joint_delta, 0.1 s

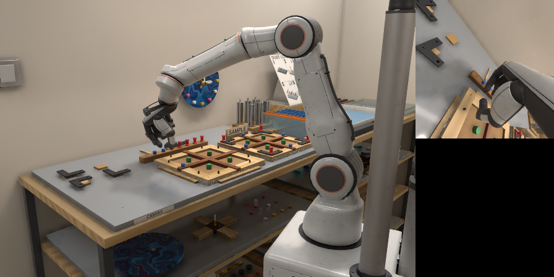R joints 1 13 101 -50 47 21, 672 -97 918, -12 -28 -95, 95 -30 -3, 9, tips 24 45 155, 25 89 157, 9 62 104, -14 57 92, -31 56 82. Torso joints 380. Base. Camera -116 979 1312, 48 -84 -26, -87 -49 -1

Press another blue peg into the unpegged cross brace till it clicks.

R522575423508470498501t500500500i500500500m500500500r500500502l500500501 B500500500
